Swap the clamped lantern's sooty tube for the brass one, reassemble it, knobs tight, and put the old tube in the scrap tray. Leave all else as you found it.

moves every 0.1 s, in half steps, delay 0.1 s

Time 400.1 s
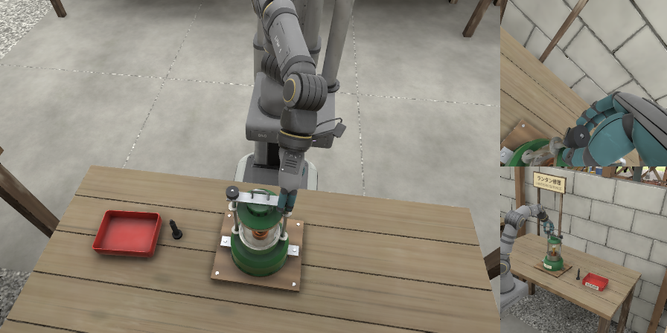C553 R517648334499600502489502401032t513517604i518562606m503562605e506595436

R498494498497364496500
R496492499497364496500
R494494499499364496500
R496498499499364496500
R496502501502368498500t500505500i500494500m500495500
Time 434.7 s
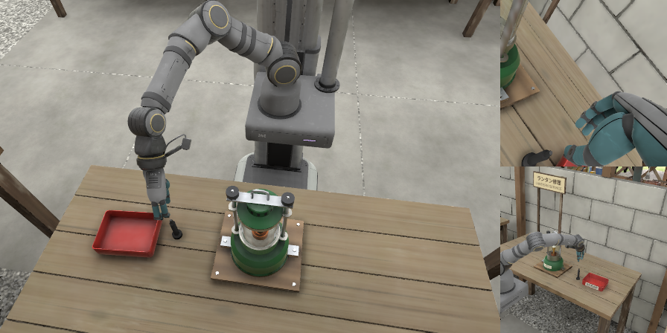C553 R444683347501600500504500400025t513520604i518559605m503558605e469617442

R498546502
R500522500
R500506500500500500500
hold
hold
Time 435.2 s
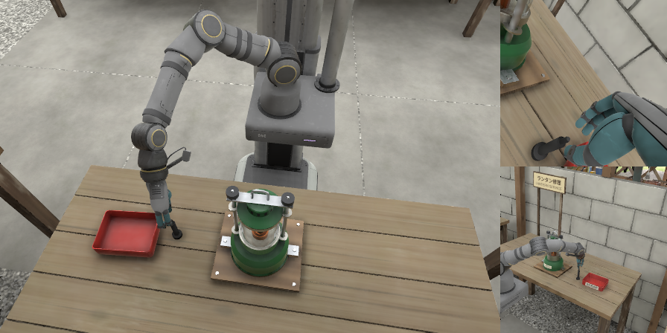C553 R443691348500600500506500400025t513520604i518559605m503558605e468620442

hold
R502518498
R502538498
R502556498
R500560500
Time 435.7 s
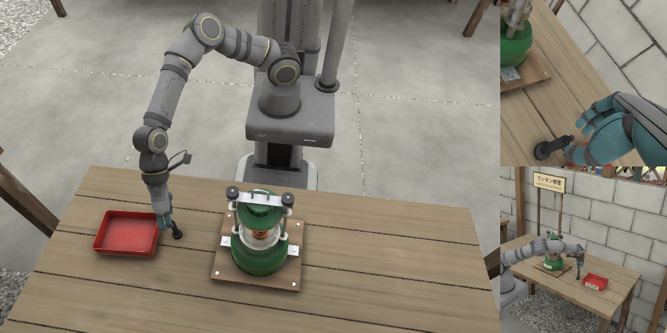C553 R443697348500600500506500400025t513520604i518559605m503558605e467622441

R502550500
R502538500
hold
hold
R500502500
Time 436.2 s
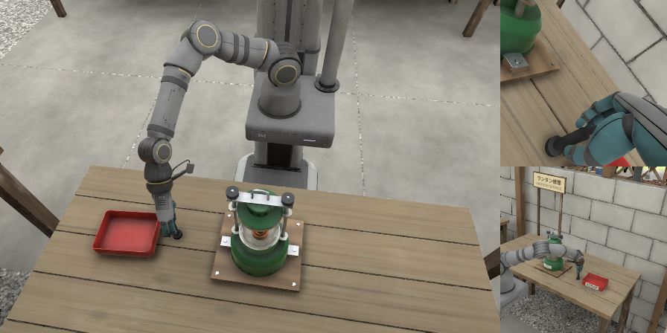C553 R443704347500600500506500400025t513520604i518559605m503558605e465625440

Rt500503500i500498500m500498500
Rt500508500i500493500m500492500
Rt500504500i500495500m500497500
Rt500505499i500498499
Rt500501500i500499500m500498500
Rt500503500i500497500m500495500
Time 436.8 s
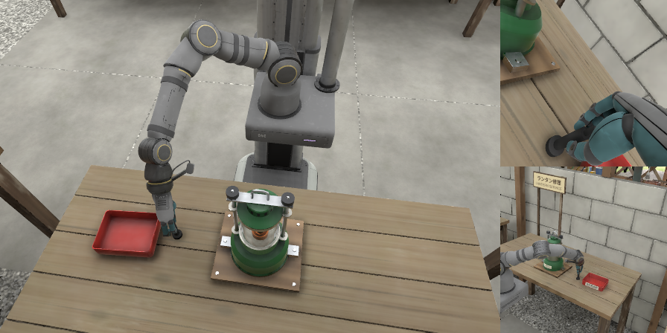C553 R443704348500600500506500400015t513526604i518554605m503554605e465625440

Ri500497501
Rt500504500i500496500m500496500
Rt500501500i500500499m501500500
Rt500504499i500498499m500500499
hold
Rt500504499i500497500m500498500
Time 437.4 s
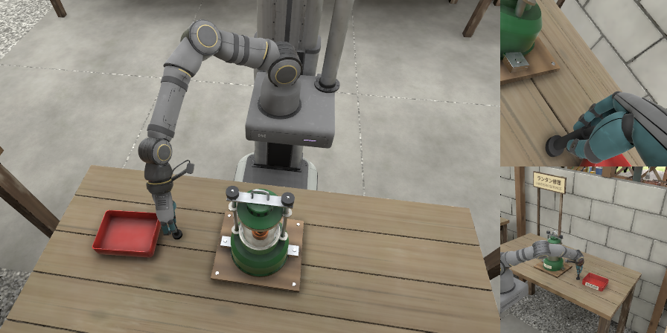C553 R443704348500600500506500400010t513528604i518552605m503550605e465625440

Ri500496499m500498500
Rt500504499
Rt500506498
Rt501506498i499496499
Rm500498499
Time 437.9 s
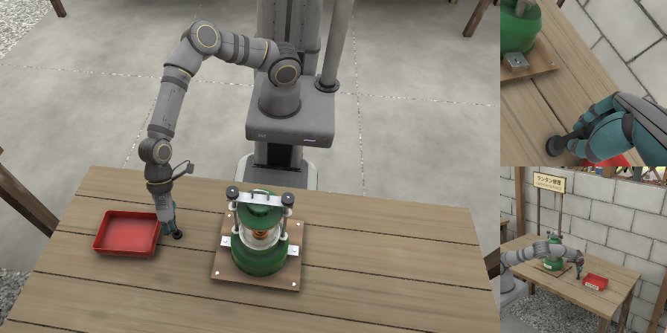C553 R443704348500600500506500400009t513529604i518551605m503549605e465625440

R500490498
R498472498e501494508
R490450500500502500500
R476434500500508500500
R453428499500518500500t501506498i500495498
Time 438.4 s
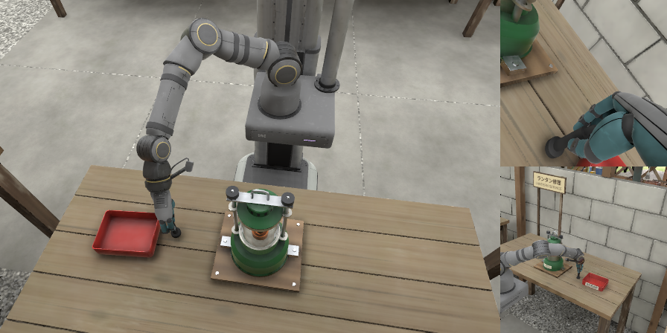C553 R442699348500600500505500400008t513529604i517551605m503548605e466623441

R427430498500528500500t501507498i500494498
R405442501500536500500t501508498m500497499
R391454503500542500500
R384468508500544500500i499494498
R383480513500544502500
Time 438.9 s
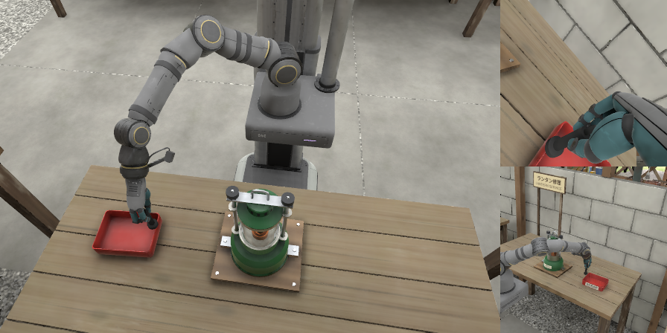C553 R425687348500600500482500402007t513529604i518551605m503547605e467623438

R385494516500542502500
R392506519500540502500
R412518518500534502500
R437526514498524502500
R465524510
